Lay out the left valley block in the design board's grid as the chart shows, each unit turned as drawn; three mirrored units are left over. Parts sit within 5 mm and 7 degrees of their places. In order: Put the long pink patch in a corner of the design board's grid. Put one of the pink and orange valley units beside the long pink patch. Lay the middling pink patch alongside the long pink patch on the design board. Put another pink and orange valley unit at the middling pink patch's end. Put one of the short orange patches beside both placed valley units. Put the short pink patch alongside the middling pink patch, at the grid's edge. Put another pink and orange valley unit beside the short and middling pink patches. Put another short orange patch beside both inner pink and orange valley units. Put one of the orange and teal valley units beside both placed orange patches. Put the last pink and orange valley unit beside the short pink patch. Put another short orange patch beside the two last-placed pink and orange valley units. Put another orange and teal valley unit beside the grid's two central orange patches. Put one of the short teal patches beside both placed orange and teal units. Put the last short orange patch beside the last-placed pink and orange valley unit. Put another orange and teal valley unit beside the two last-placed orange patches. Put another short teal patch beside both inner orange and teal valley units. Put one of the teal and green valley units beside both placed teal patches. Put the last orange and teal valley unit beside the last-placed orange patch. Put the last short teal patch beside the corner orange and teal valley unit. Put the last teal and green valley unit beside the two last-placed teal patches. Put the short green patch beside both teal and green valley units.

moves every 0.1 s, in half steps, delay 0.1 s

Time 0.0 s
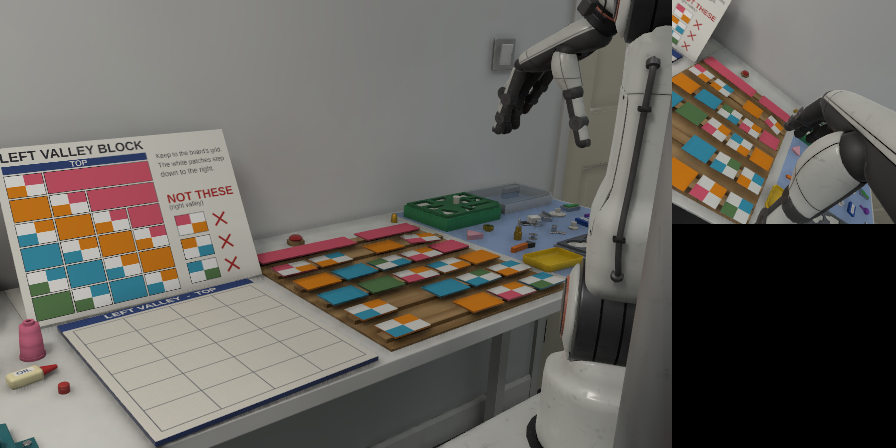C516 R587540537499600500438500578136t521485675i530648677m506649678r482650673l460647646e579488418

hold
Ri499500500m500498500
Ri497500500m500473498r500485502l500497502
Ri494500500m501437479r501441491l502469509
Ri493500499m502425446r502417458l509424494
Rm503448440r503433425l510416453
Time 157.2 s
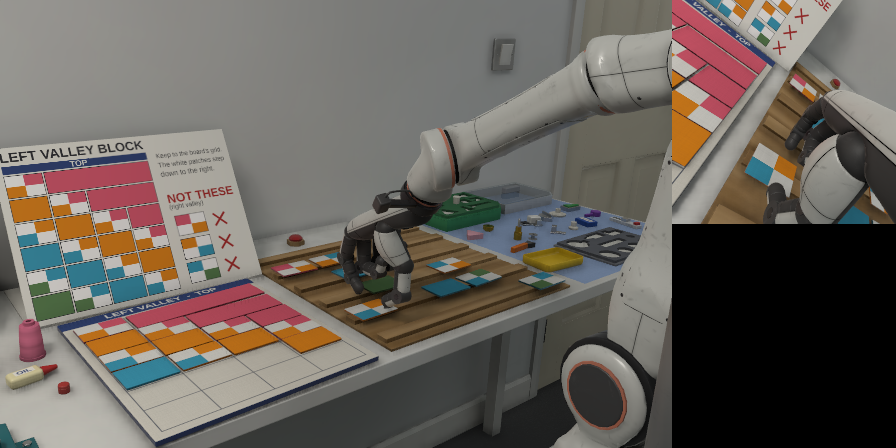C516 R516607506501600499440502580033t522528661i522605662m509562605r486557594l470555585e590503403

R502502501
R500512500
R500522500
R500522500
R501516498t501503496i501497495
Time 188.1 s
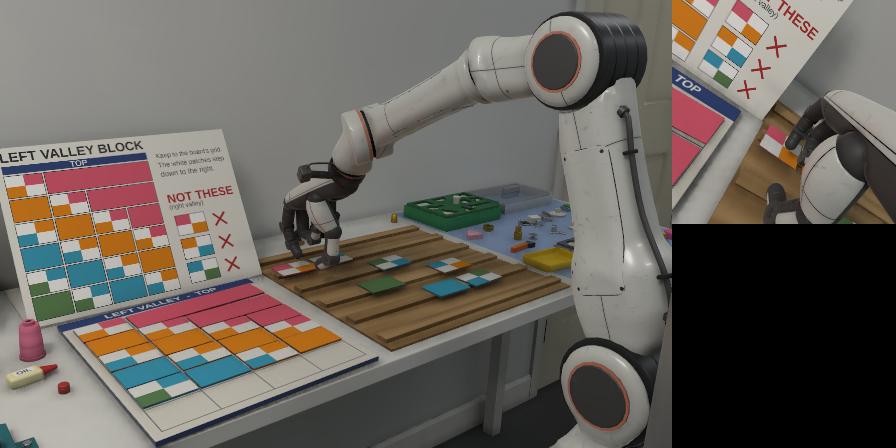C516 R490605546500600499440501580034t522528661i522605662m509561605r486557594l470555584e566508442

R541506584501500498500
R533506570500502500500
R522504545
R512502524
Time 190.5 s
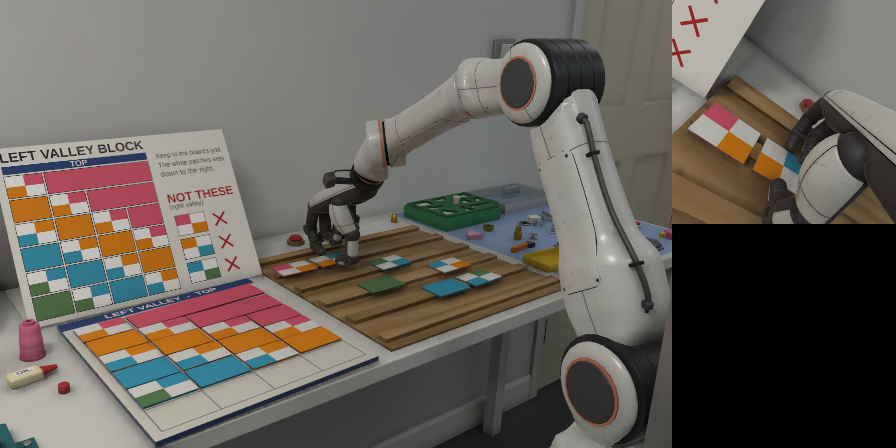C516 R498613565501600499441501581026t523532656i524598657m509561605r486557594l470555584e564513455

Rr500500496
Rt500504498i500497499m500500495r500500496l501501496
R501496496m500500495r500500496l501501496
R503486497r500501496
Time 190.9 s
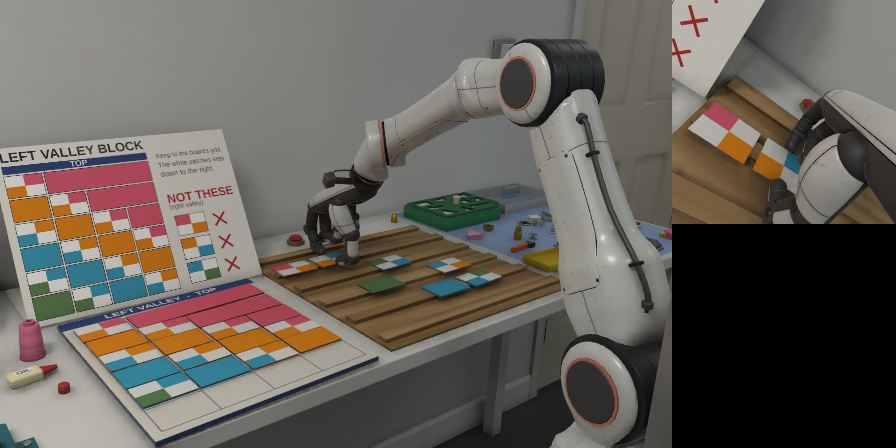C516 R498613564501600498441502581026t523533656i524598656m509562598r486557588l470556579e564513455

R504474495500504500500m500500496r500501496l500501497
R506464490500510500500t501503499m500500496r500501496l500501497
R512466475500524500500
R519470460499538497500t501505498i501495500m500502498r499502498l500501498
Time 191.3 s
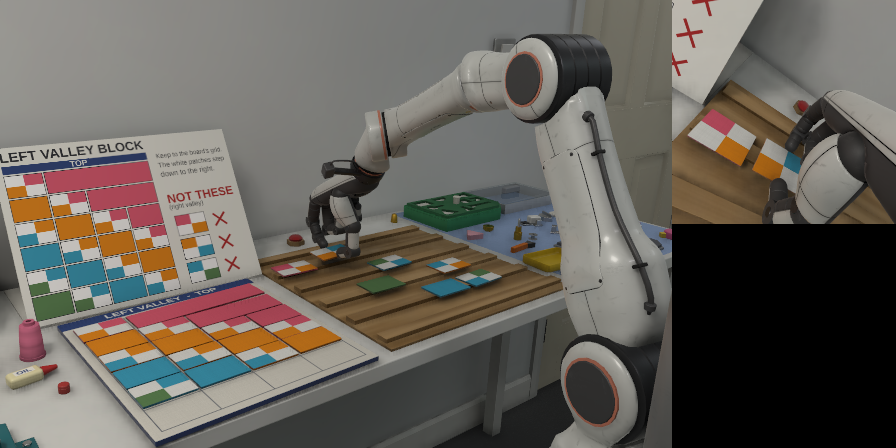C516 R499607562500600498449502586026t523533656i524598656m509562593r486558583l470557575e566511450

R520480452499544497500
R517488451499544497500
R514494452499544497500m500500499r500501499
R512496445499550497500
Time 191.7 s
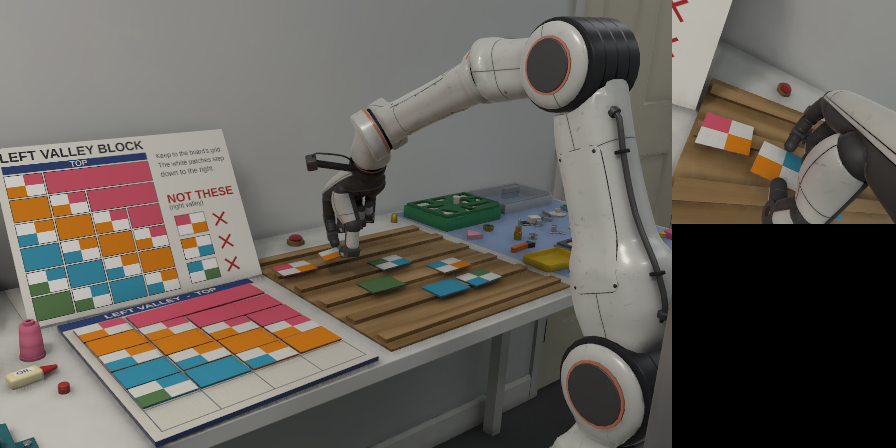C516 R503604552499600497480502598026t524533655i524598658m509564592r486559582l469558574e568506439

R513498439499554497500
R511498431497560497500
R511498427497566497500
R508500424497570497500
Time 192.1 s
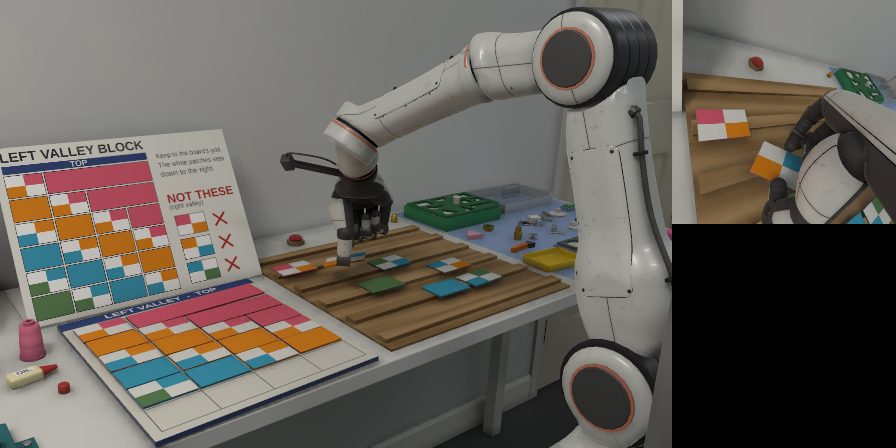C516 R506604538498600497524503597026t524533655i524598658m509563591r486560582l469558574e568505433

R505500420496570499500
R503500420494570498500
R500500421494570498500
R498500422494570500500
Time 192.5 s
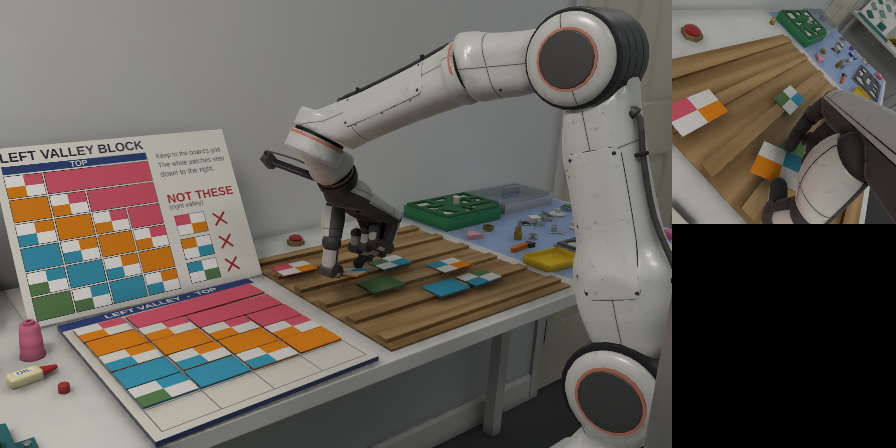C516 R507603521495600499570504571026t524533655i524598658m509563591r486560582l469558574e564505431

R496502419494572500500
R496502421494570500500
R494502421494570500500
R493502418493570502500
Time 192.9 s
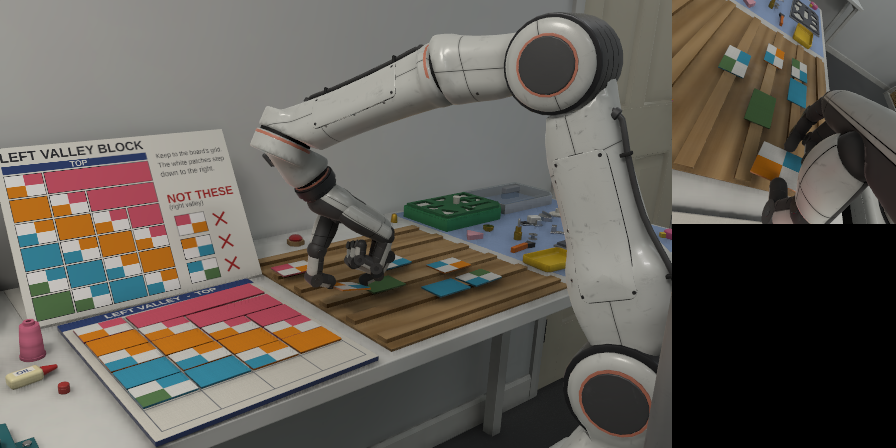C516 R506604504493600500596507525026t524533655i524598658m509563591r486560582l469558574e559507433

R492502420495568502500
R491504422496570500500
R490506419496572500500
R490508419497570503500
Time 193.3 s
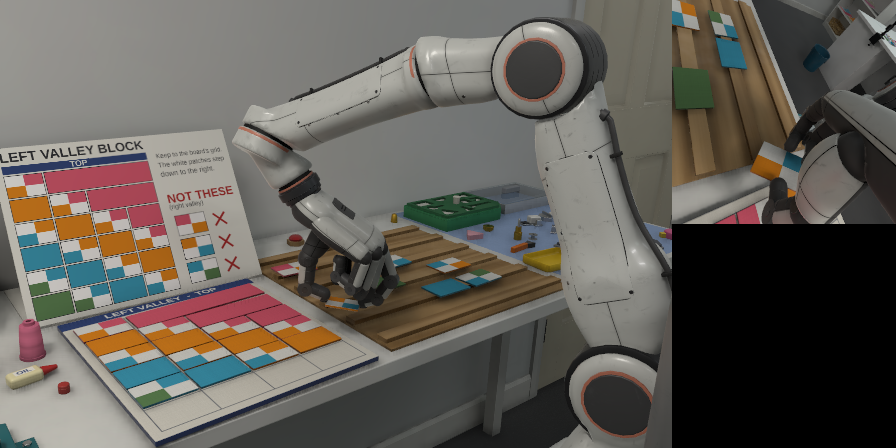C516 R504604487493600504596508474026t524533655i524598658m509563591r486560582l469558574e556508433

R488510418497570503500
R488510425497568503500
R490510432497560503500
R491508445497548503500
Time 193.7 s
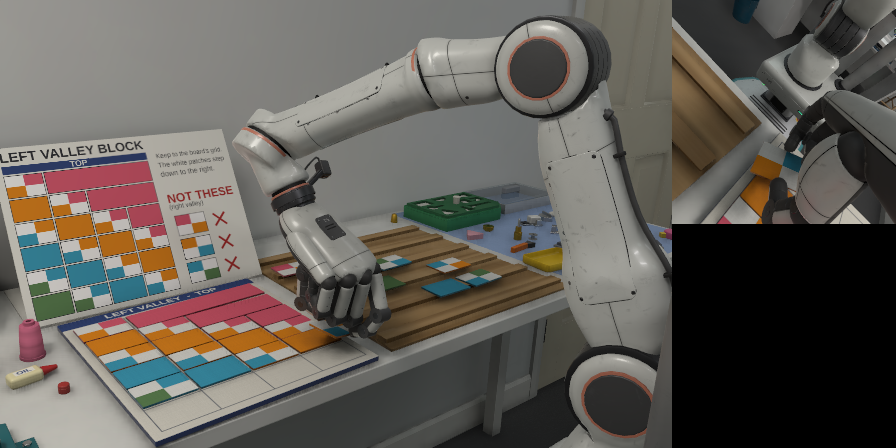C516 R501607471495600508572510431026t524533655i524598658m509563591r486560582l469558574e558507432

R494506466497530503500
R498502484497514503500
hold
hold
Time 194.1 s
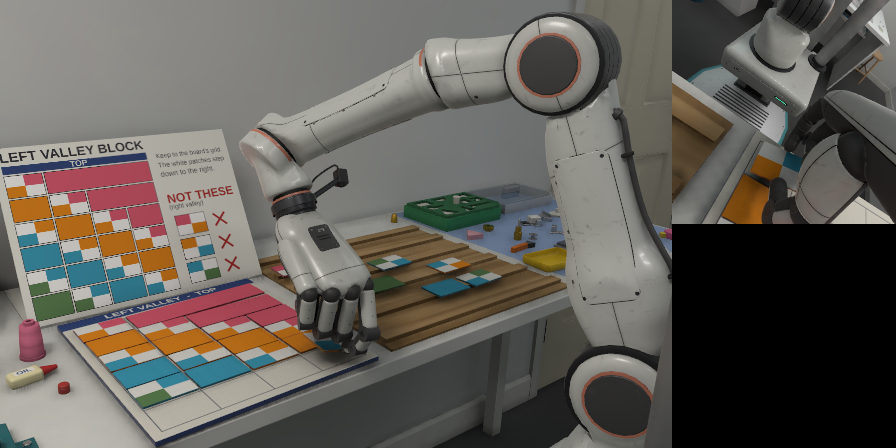C516 R500608467495600508561510422026t524533655i524598658m509563591r486560582l469558574e560506431

R503500499497500501500
R503500499497500501500
hold
hold
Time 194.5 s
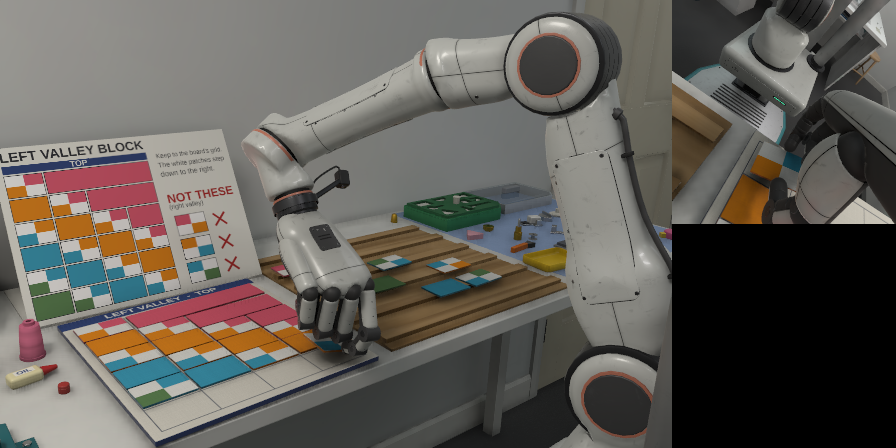C516 R500608467494600507561509422026t524533655i524598658m509563591r486560582l469558574e560506431

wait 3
R503500503
hold
R502498501
hold
hold
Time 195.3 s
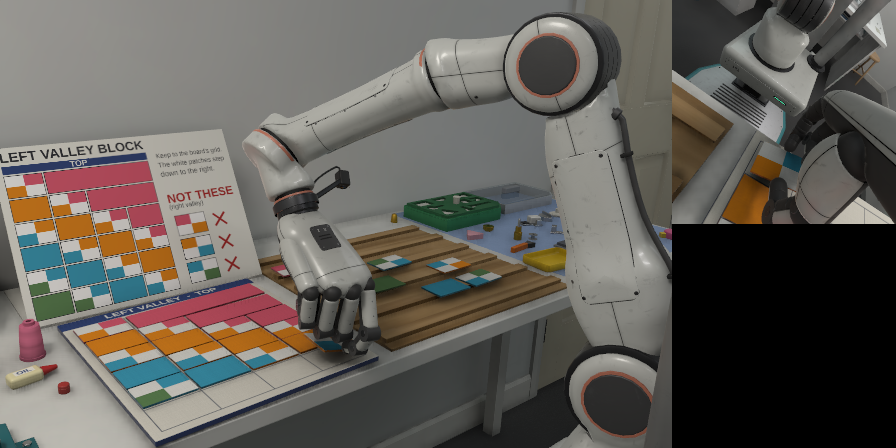C516 R500608467494600507561509422026t524533655i524598658m509563591r486560582l469558574e560506431

hold
R504500500498502499500
R506504500
R504512501
R502516501
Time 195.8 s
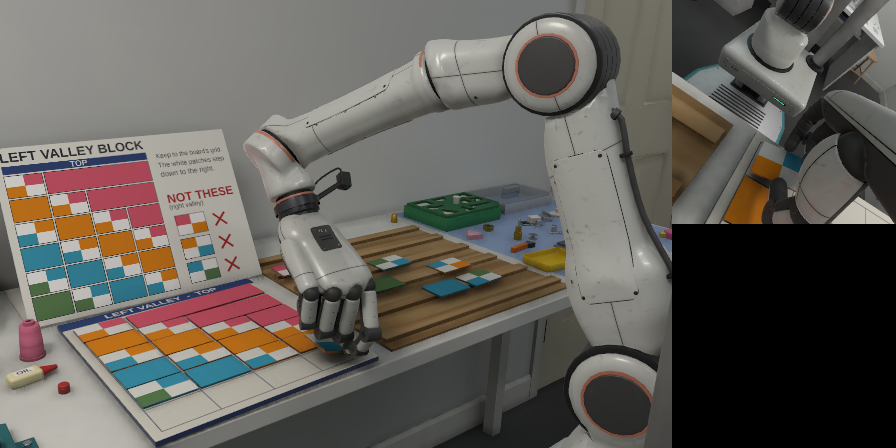C516 R501609467495600506561508421026t524533655i524598658m509563591r486560582l469558574e559507432

R503516499
R503512499500500500500
R501508498t501504499
R500504500t500502499i500498499
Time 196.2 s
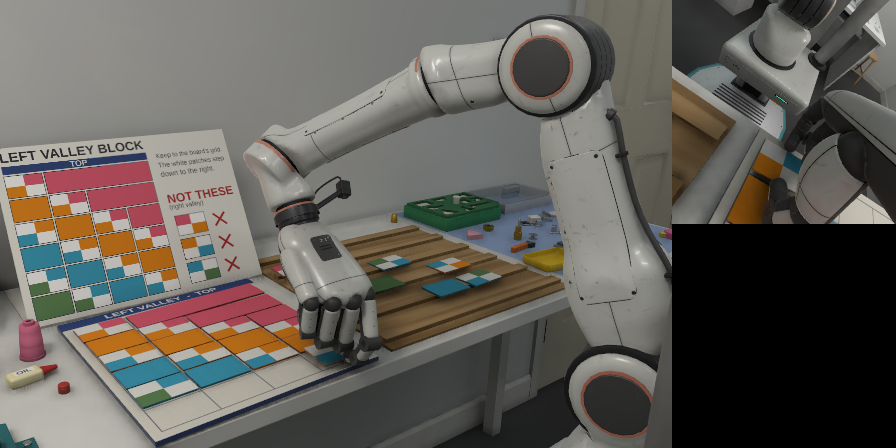C516 R501612467495600506561508421026t524533655i524598658m509563591r486560582l469558574e558507432

Rt500499500i500501500
R502500501
Rt500498500i500502500
Rt499497501i499503500
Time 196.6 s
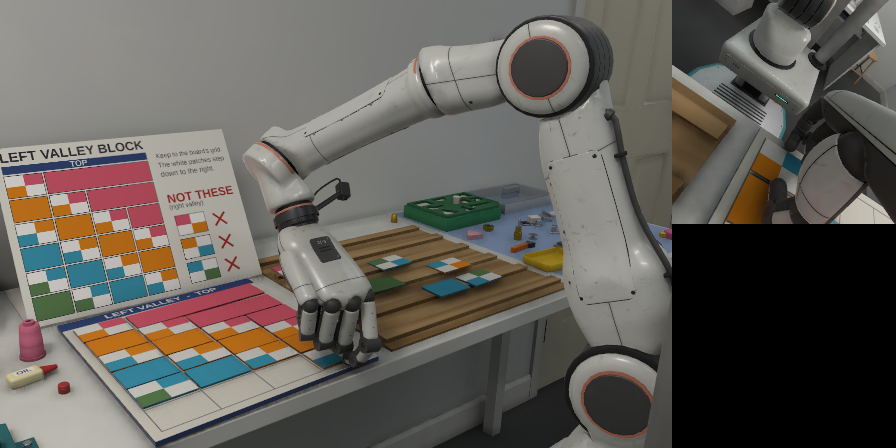C516 R501612467495600506561508421027t524532655i524598657m509563591r486560582l469558574e558507432

Ri499504500
Rt500499500i500504501
Ri500504501
Ri500504501
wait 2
R503494499r501500500l499500500
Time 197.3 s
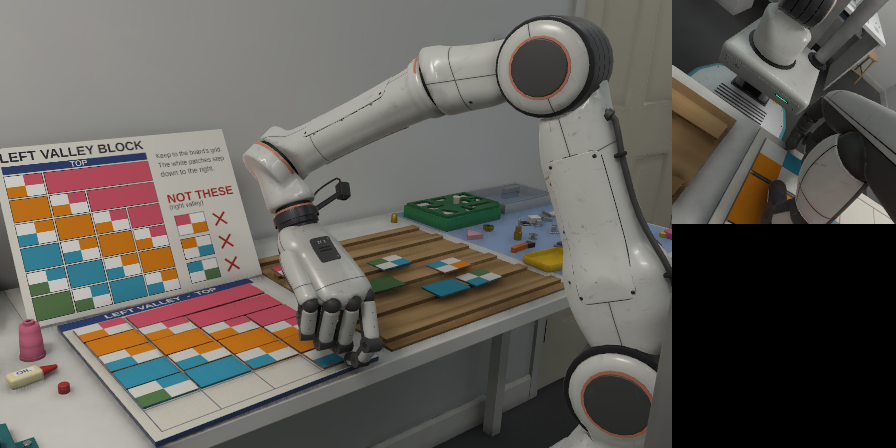C516 R501612467495600506561508421031t524530655i524602657m509563591r486560582l469558574e558507432

R504486500t498497505i498507507m500499502r501499502l500499502
R507474505t497499504i498504506m500499507r500500505l500499502
R511468515i499500503m500500509r499499505l502496505
R528470534t498501502i500497500m500500509r499500505l501498507
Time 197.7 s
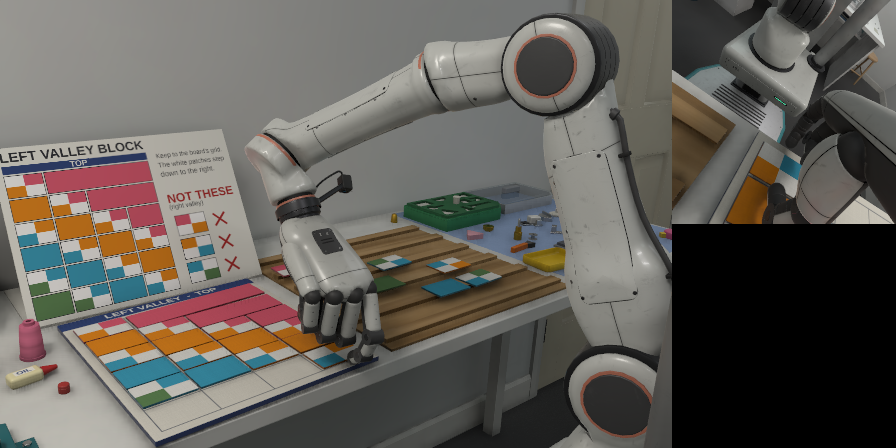C516 R502608468495600506561508421035t521529659i522607663m509562598r486559586l469556577e560506432

R544474553499502497500t500500501i500497499m500500507r499501504
R560482572t501499501r500500503l500501504
R567492583499502497500r500500503
R570498587t501500500r500499502l501500502
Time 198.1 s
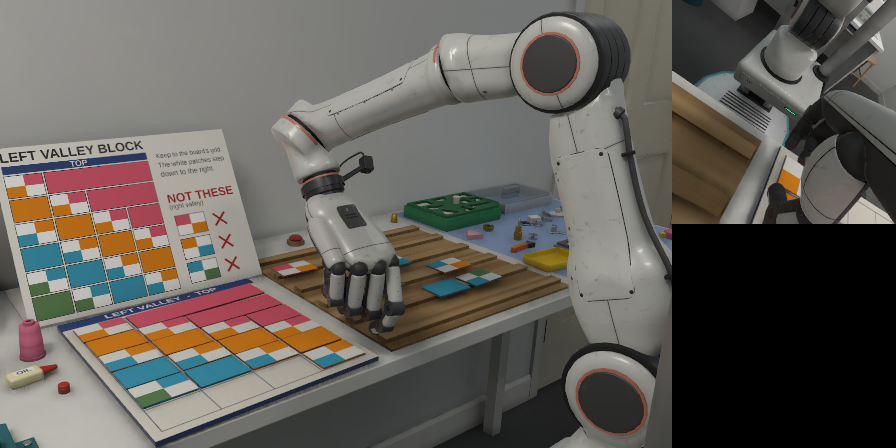C516 R513604483495600505560507420034t521528661i522604662m509562605r486559591l469555583e563506435

R570500587500500496500m500500501r500499502
R572500587500500496500
R570502587500502496500r500499501
R570504587500502496500r500499501
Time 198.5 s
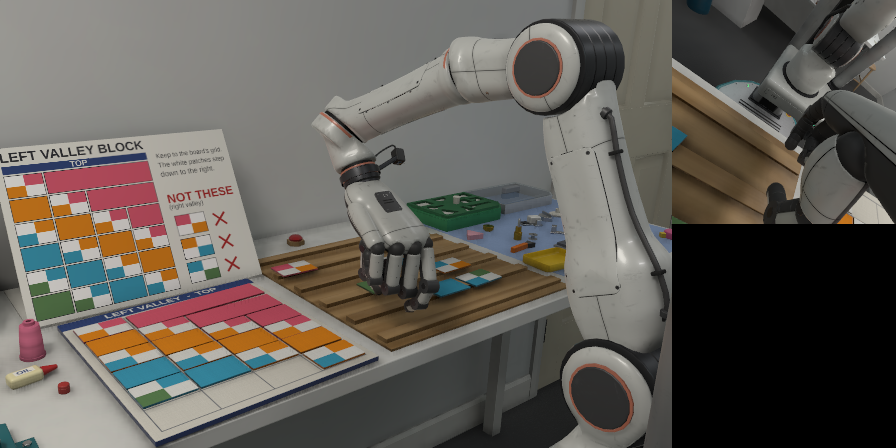C516 R528604501496600503559505420033t522529661i522604662m509562606r486558593l470555584e563509443

R570508587
R570508585500500496500
R569508584
R561510575501502498500
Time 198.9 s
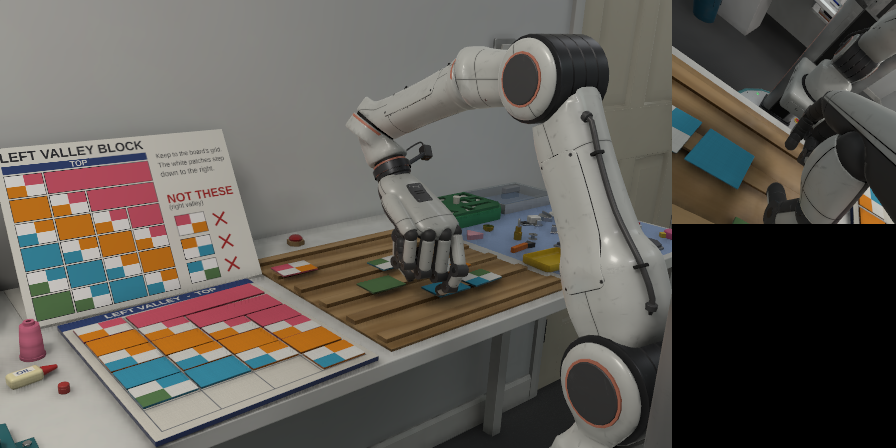C516 R542605520498600501559502419033t522529661i522604662m509562606r486557594l470555584e564513454

R553510563
R537506544
R519502522
R506500507503500497500
